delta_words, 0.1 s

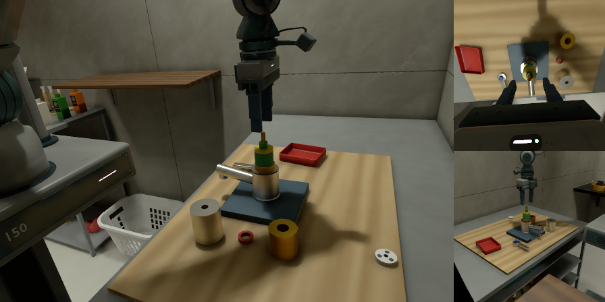R 53 185 556, 0 100 0, -42 0 -91, 56. Base. Camera 392, -4 40 91, 100 10 0

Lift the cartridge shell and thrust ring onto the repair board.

R down 13 near 1 B500500500
